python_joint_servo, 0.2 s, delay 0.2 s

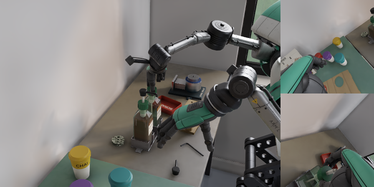R joints 119 -7 -98 58 81 -115 128, 566 33 194, 0 0 -100, 34 -94 0, 31, tips 15 24 124, 24 69 125, 6 69 125, -10 42 56, -22 42 51. L joints -47 74 105 114 95 -97 9, 362 473 317, 0 0 -100, -100 0 0, 96, tips 15 12 123, 21 -106 124, 4 -106 125, -13 -107 122, -28 -104 102. Torso joints 170. Base. Camera 294 1093 818, 25 -83 -51, -96 -29 0
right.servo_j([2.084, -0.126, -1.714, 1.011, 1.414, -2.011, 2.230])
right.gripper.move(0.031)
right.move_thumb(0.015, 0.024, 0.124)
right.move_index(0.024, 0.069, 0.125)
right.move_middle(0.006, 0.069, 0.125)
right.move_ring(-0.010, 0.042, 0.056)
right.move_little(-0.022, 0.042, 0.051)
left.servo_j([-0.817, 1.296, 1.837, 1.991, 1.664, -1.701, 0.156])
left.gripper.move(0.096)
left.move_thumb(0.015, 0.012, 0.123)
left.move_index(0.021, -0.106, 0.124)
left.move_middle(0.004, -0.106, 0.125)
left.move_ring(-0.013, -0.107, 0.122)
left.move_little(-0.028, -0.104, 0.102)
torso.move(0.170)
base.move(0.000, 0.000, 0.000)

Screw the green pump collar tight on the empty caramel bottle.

right.servo_j([2.088, -0.107, -1.712, 1.051, 1.404, -1.994, 2.204])
right.move_thumb(0.015, 0.023, 0.124)
right.move_index(0.024, 0.070, 0.125)
right.move_middle(0.006, 0.071, 0.125)
right.move_little(-0.021, 0.041, 0.052)
